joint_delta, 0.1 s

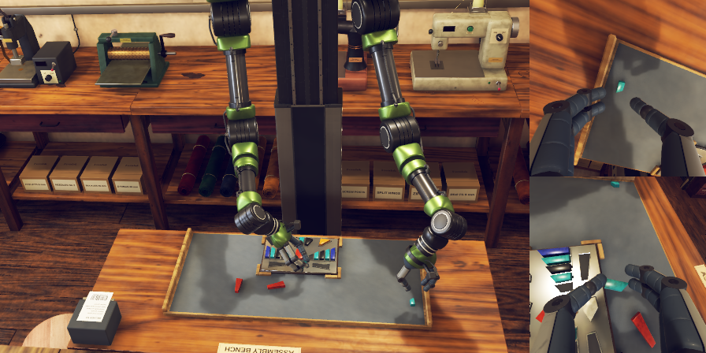R joints -10 13 69 41 -100 1, 531 8 948, 30 62 -73, 95 -18 24, 27, tips 0 -24 145, 12 18 146, -12 22 147. L joints 20 31 51 40 -88 79, 623 343 957, 0 0 -100, 23 -97 0, 34, tips 0 26 145, 12 -25 146, -12 -25 147. Torso joints 827. Base. Camera 1913 122 2356, -78 -12 -61, -10 99 -7

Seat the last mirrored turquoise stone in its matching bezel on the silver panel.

R499619327343370205485t500503499i500500500m500496499 L500499501500500500499i500500500m500500499 B500500500
